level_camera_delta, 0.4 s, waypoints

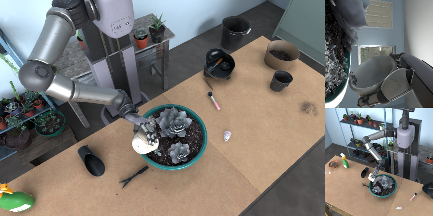R -69 725 325, 11 52 -84, 78 -57 -25, 81, tips 12 -5 104, 18 92 100, 3 86 106, -10 88 102. Camera 1644, 0 84 55, 100 0 0

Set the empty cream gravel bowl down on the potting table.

R503499504491500507485t498520501i500490503m500479500
